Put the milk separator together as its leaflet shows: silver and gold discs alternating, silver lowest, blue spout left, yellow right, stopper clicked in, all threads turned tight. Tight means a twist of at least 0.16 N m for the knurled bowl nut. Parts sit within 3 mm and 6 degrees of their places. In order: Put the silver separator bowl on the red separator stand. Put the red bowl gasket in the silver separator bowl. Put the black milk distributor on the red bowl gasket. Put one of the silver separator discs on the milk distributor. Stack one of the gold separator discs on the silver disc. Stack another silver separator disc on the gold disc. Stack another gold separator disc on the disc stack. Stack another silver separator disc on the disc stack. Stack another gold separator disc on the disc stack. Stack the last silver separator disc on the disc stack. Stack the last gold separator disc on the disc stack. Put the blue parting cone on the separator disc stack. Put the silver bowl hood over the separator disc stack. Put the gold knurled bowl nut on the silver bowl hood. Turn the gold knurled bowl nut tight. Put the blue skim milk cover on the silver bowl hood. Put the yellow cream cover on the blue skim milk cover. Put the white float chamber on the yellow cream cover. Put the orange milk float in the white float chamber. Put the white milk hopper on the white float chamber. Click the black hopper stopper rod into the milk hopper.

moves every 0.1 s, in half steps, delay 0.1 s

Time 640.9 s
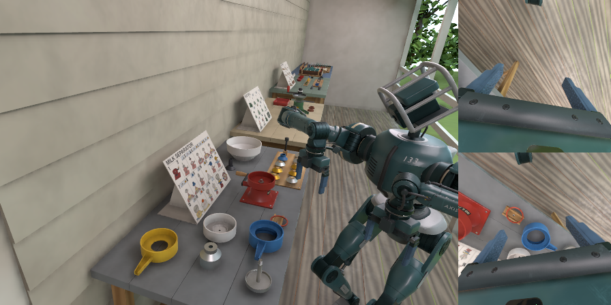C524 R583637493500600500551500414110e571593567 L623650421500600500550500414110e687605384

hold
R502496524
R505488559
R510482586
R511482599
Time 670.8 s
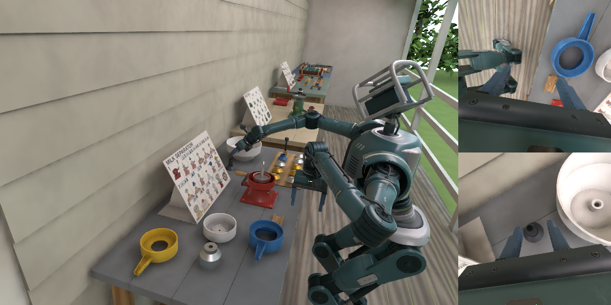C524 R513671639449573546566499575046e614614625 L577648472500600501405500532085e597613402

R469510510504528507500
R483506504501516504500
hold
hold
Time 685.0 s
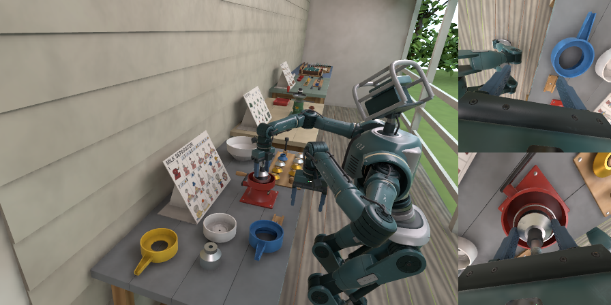C524 R546664561501600500575499566061e604607609 L577648472500600501405500532085e597613402

R500504500
hold
hold
R500500500500500500511
hold
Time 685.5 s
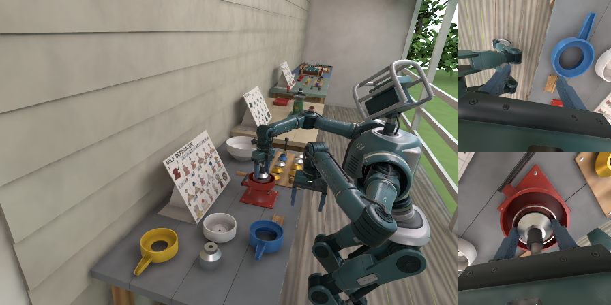C524 R546665561501600500575499566061e604607609 L577648472500600501405500532085e597613402

hold
hold
R500486500
R498462501
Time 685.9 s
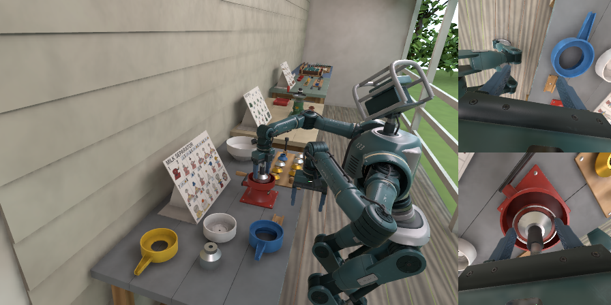C524 R546664561501600500575499566072e604607609 L577648472500600501405500532085e597613402

R499450511500500500505
R499454527
R498464549
R499472569
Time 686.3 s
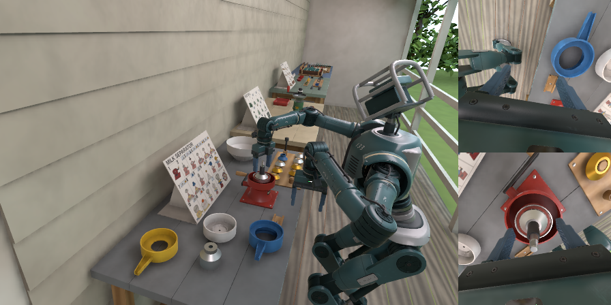C524 R546654567501600500575499566077e606602612 L577648472500600501405500532085e597613402

R508488577
R524512577
R537534574
R544550567500502503500
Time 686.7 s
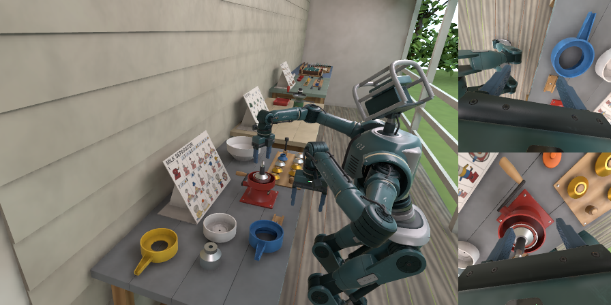C524 R549654582501600500575499566077e614604624 L577648472500600501405500532085e597613402

R549558561
R550562555500500500500e548522553
R550562552e548520546
R551562551
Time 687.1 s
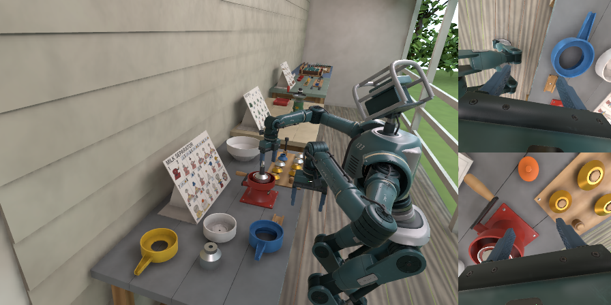C524 R560667595499600500576500566077e625609637 L577648472500600501405500532085e597613402

R549558548
R541550541
R526534528
R512516511
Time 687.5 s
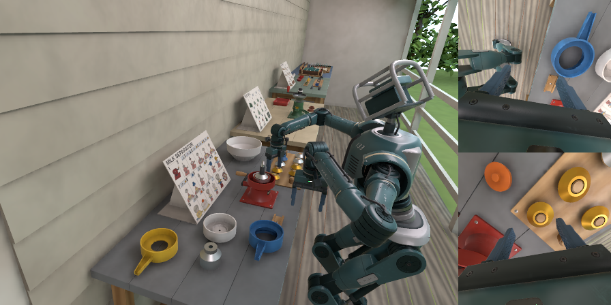C524 R569679605500600500576500565077e634613644 L577648472500600501405500532085e597613402

hold
hold
hold
R497524503
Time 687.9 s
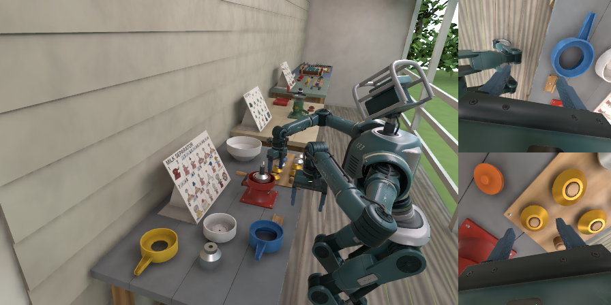C524 R570680605500600500576500565077e634614644 L577648472500600501405500532085e597613402

R497548503
R500550503
R498536501
R500518500
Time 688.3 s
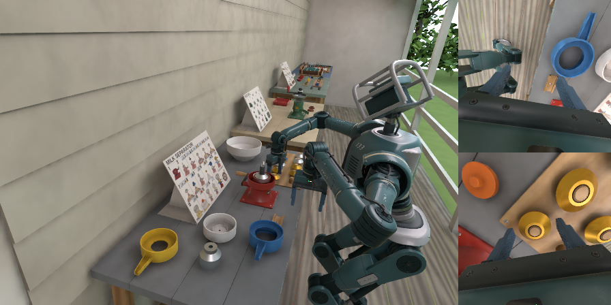C524 R570689606500600500576500565077e633618643 L577648472500600501405500532085e597613402

hold
R500500500
R500500500500500500477
hold
hold
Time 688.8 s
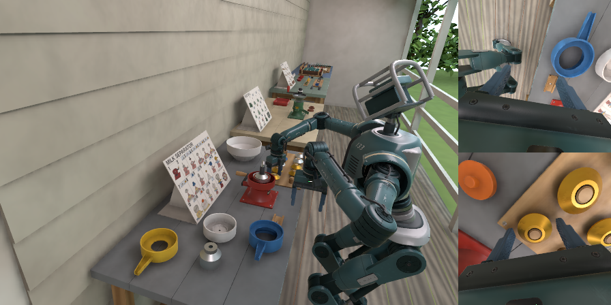C524 R570690606500600500576500565072e633618643 L577648472500600501405500532085e597613402

hold
hold
hold
hold
R500500500500500500504
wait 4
R500466500
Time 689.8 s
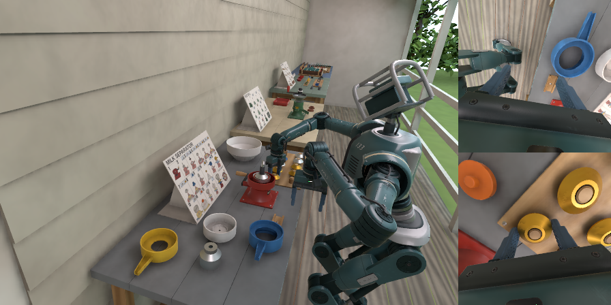C524 R570690606500600500576500565061e633618643 L577648472500600501405500532085e597613402

R500432497
R494410487
R485404473e484454487
R475408453e468454475
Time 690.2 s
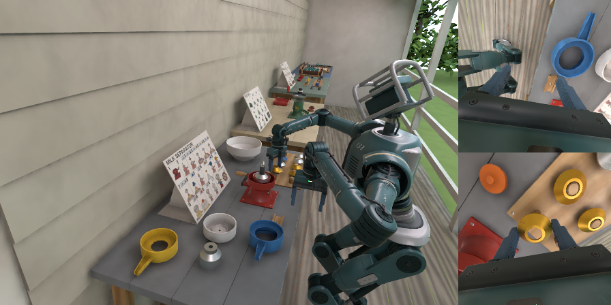C524 R568672603499600500576501565061e633610643 L577648472500600501405500532085e597613402

R468418438e455460462
R466424432
R463426432
R460430426
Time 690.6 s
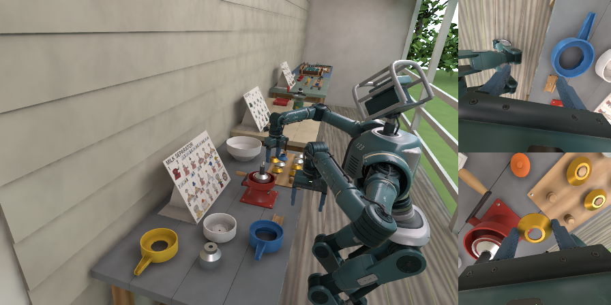C524 R561655589500600500576500565061e622602633 L577648472500600501405500532085e597613402

R459436422
R457450416
R454462413
R457482419
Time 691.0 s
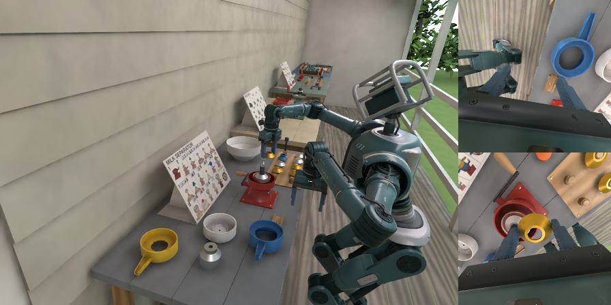C524 R552643570500600500576500566061e610596617 L577648472500600500405500532085e597613402

R463498432
R479504460
hold
R500500500
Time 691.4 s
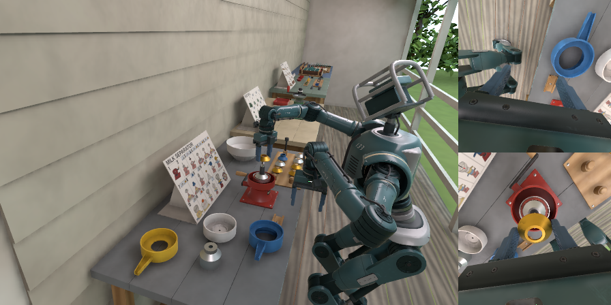C524 R547643561500600500576500566061e606596607 L577648472500600501405500532085e597613402

R498500501
hold
R500504500
R498520501
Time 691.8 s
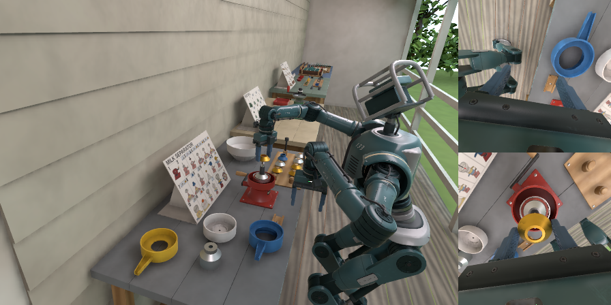C524 R547643561500600500576500566061e606596607 L577648472500600501405500532085e597613402

R497538503
R498554501
R500560500
R500562500
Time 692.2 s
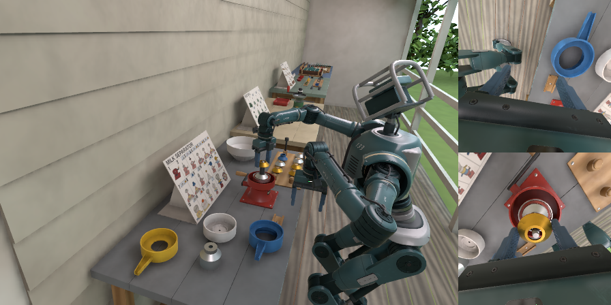C524 R546654561500600500576500565061e605602609 L577648472500600501405500532085e597613402

R500558500
R500544500
R500528500
R498512501
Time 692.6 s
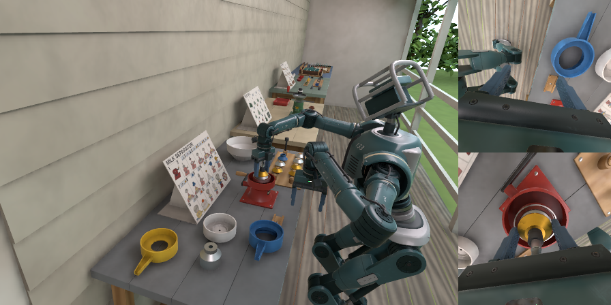C524 R546664561500600500576500566061e604606609 L577648472500600501405500532085e597613402

R501504502
hold
R500500500
R498500501500500500512
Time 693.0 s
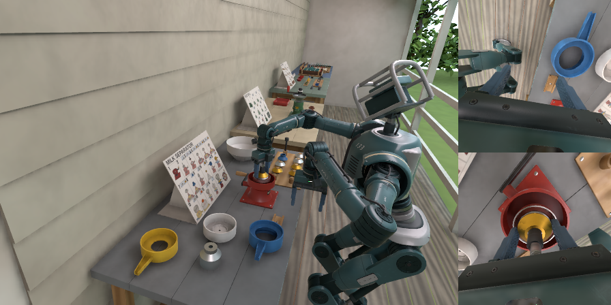C524 R546664561500600500576500565061e604607609 L577648472500600501405500532085e597613402

R500500500
hold
hold
R500496500
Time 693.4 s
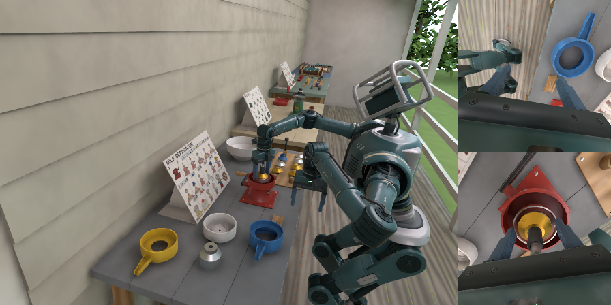C524 R546664561500600500576500566073e604607609 L577648472500600501405500532085e597613402

R500474500
R500452506500500500504
R501462523
R502484546
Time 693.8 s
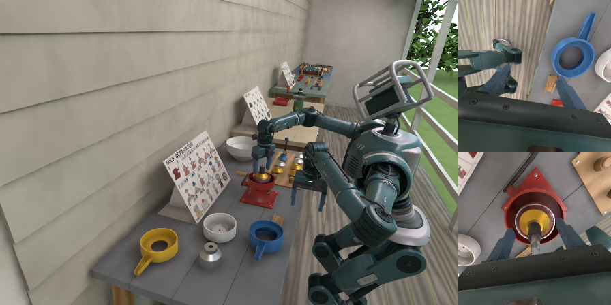C524 R546657563500600500576500566077e605603611 L577648472500600501405500532085e597613402

R508506574
R517516593
R528524600
R538526597
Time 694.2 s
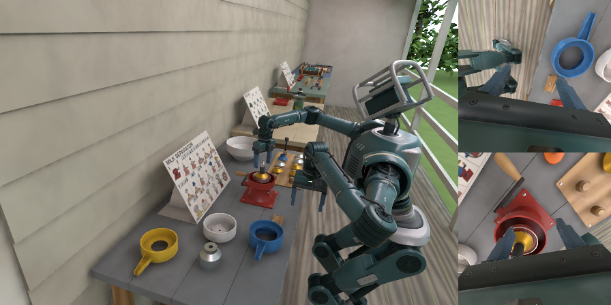C524 R550660582499600500576501565077e613605624 L577648472500600501405500532085e597613402

R544528594
R547528592e562506563
R550528589
R551526590
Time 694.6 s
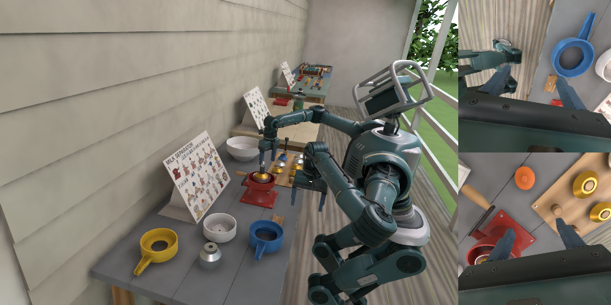C524 R560666602499600500576501565077e627607638 L577648472500600501405500532085e597613402

R551528590
R551528590
R550528589
R550528589
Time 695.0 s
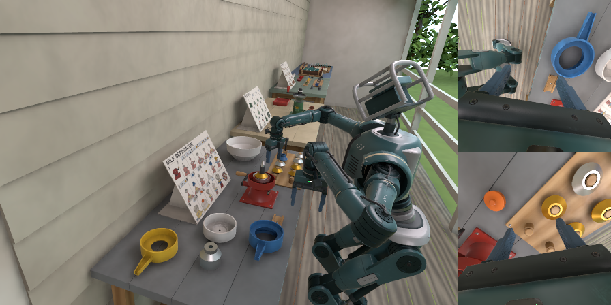C524 R571672623499600500576501566077e642611648 L577648472500600501405500532085e597613402

R550528589
R550528589
R546524582e553504515
R539520570
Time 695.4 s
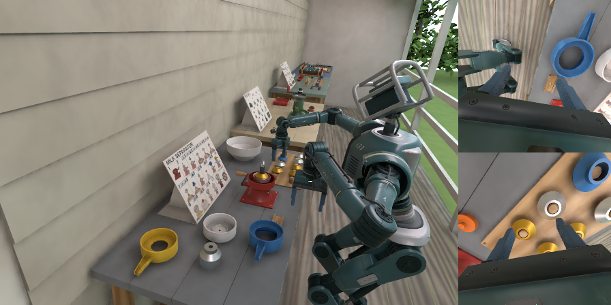C524 R582678642500600500576500566077e656613653 L577648472500600501405500532085e597613402

R522512541
R509504513
hold
hold
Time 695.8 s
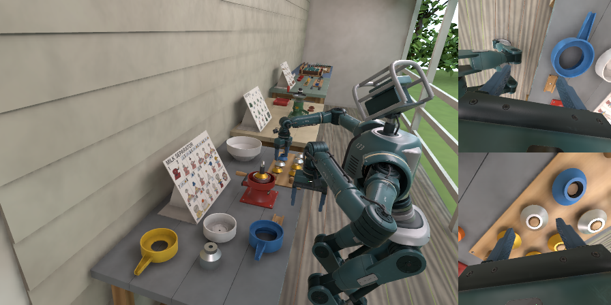C524 R585680647500600500576500566077e659614654 L577648472500600501405500532085e597613402

R497526503
R494550505
R497552503
R500536500
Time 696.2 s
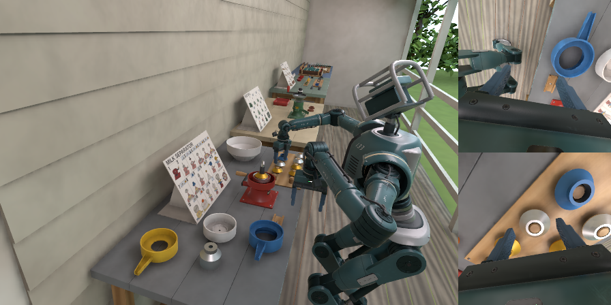C524 R584688648500600500576500566077e658617653 L577648472500600501405500532085e597613402

R500518500
hold
hold
R500500500500500500477
hold
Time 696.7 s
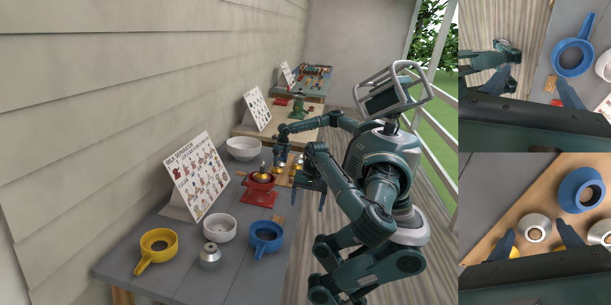C524 R584690648500600500576500566077e657617653 L577648472500600501405500532085e597613402

hold
hold
hold
hold
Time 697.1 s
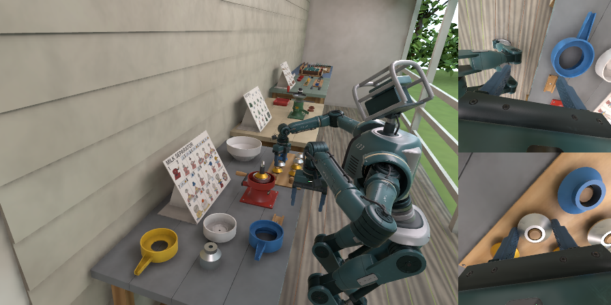C524 R584690648500600500576500565061e657617653 L577648472500600501405500532085e597613402

hold
R500500500500500500504
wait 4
R500470500
R497438497
R493418485
R488414471
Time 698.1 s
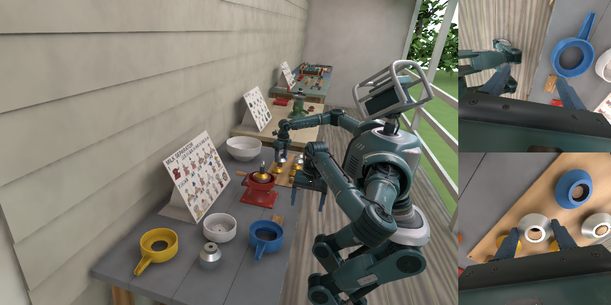C524 R583679646499600500576500565061e658614653 L577648472500600501405500532085e597613402

R479424447
R467440428e457470487
R462450419
R464454418
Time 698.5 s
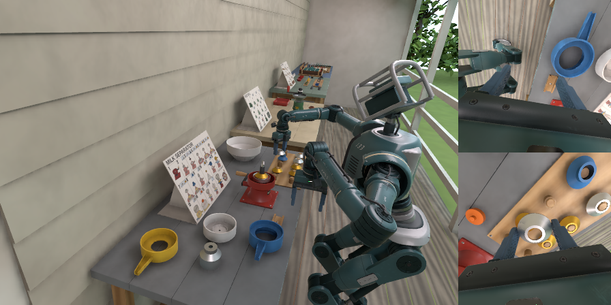C524 R577664632500600501576500565061e650608651 L577648472500600501405500532085e597613402

R464454418
R462454416
R462452416
R464454418
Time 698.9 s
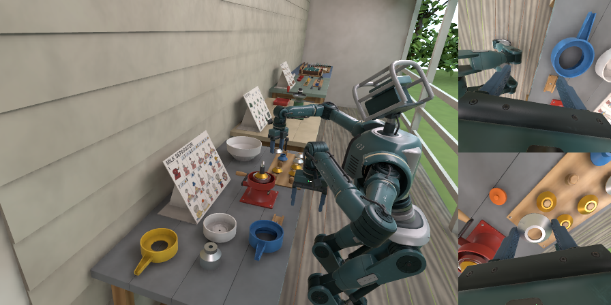C524 R569654614500600500576500566061e638603645 L577648472500600501405500532085e597613402

R462456416
R461460415
R460464413e440472446
R460472410e444470440
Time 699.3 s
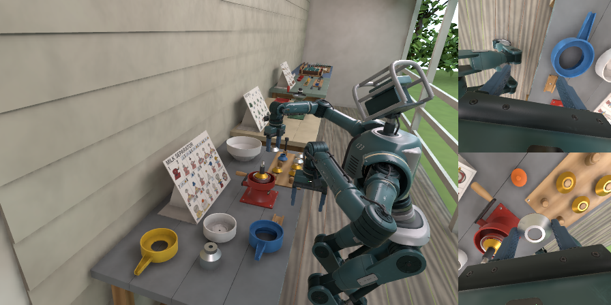C524 R561645595500600500576500566061e625598634 L577648472500600501405500532085e597613402

R459480409e445478436
R459486409e446492433
R459492409
R460500410
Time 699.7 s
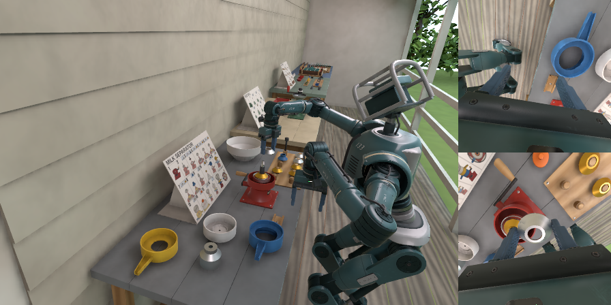C524 R552642575500600500576500566061e612595619 L577648472500600500405500532085e597613402

R465506419500500503500
R472506437
R485504468
R495502491
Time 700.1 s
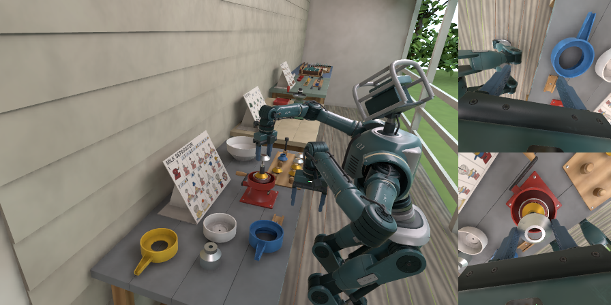C524 R546643561500600500576500566061e606595607 L577648472500600501405500532085e597613402

hold
hold
R503518500
R503540500
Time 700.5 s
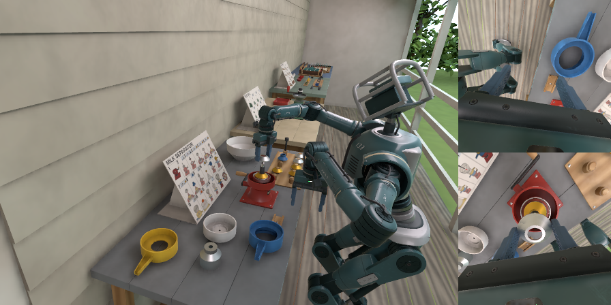C524 R546645561499600500576501566061e606596608 L577648472500600501405500532085e597613402

R501556502
R500560500
R500560500
R500558500
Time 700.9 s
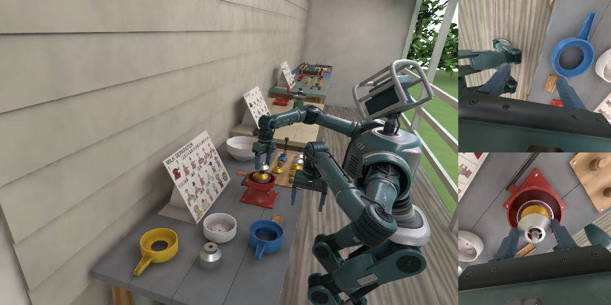C524 R546659561499600500576500566061e605602609 L577648472500600501405500532085e597613402

R501546502
R500528500
R500512500
hold
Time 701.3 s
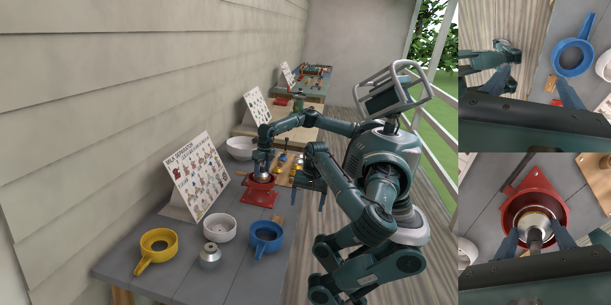C524 R546664561499600500576501566061e605606610 L577648472500600501405500532085e597613402

hold
R500500500500500500511
hold
hold
hold
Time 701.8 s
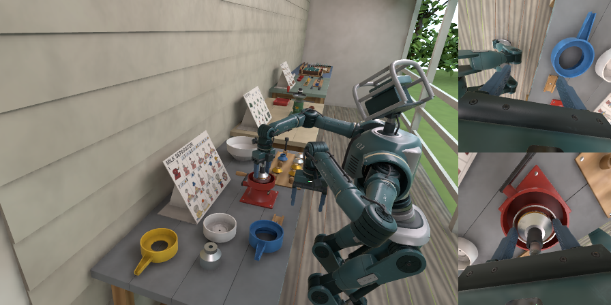C524 R546664561499600500576501566072e605606610 L577648472500600501405500532085e597613402

R500496500
R500470500
R501446502500500500505
R501446507
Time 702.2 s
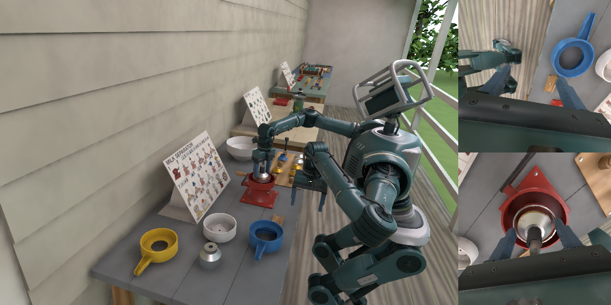C524 R546660561499600500576501565073e605603610 L577648472500600501405500532085e597613402

R501460520
R506476553
R512488582
R520500597
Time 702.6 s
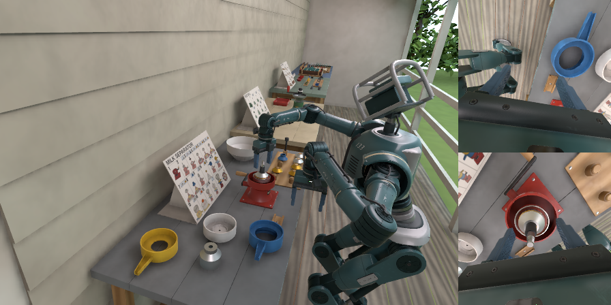C524 R547652569499600500576501565077e609600616 L577648472500600501405500532085e597613402

R528508597
R543520587500500497500
R556530578
R567536569
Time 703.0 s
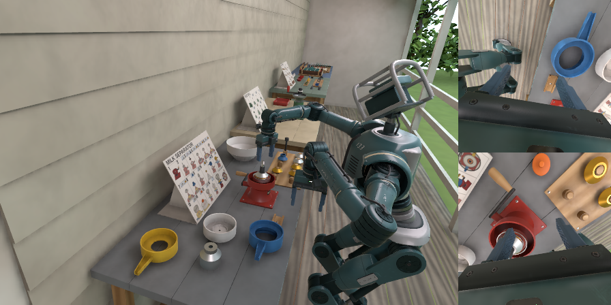C524 R555655589500600500576500566077e621602632 L577648472500600501405500532085e597613402

R575540560
R581542552e575510557
R581544549e578512551
R582544546
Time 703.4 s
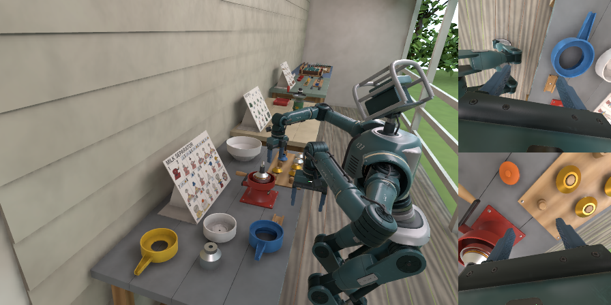C524 R574665604499600500576500566077e637606645 L577648472500600501405500532085e597613402

R583546545
R582544543
R580544544
R572540541
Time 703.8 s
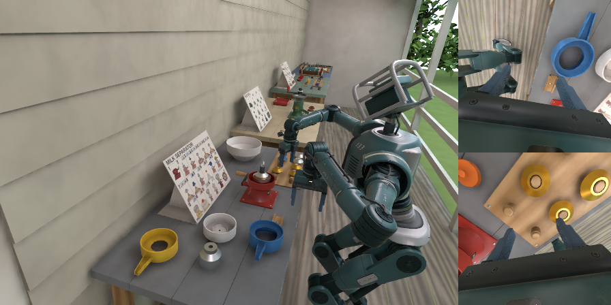C524 R590674612500600500576500565077e656611653 L577648472500600501405500532085e597613402

R560532533
R537518518
hold
R500500500
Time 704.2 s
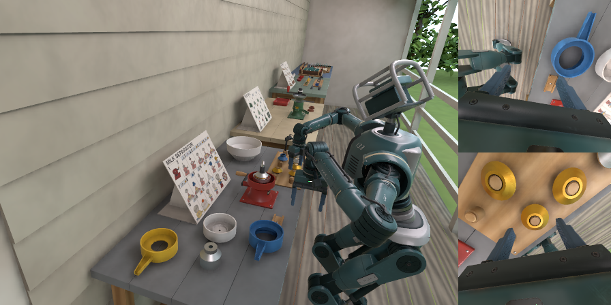C524 R600679618500600500576500566077e666613655 L577648472500600501405500532085e597613402

hold
R498504501
R495518504
R494532505
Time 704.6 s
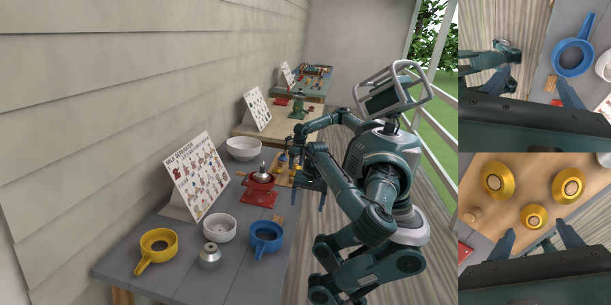C524 R600681619500600500576500565077e665614655 L577648472500600501405500532085e597613402

R497538503
R500538500
R501532502
R498522501
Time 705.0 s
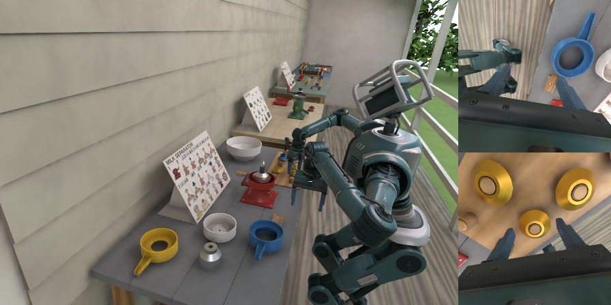C524 R599688619500600500576500566077e664616654 L577648472500600501405500532085e597613402

R500510500
hold
hold
R500500500500502500477
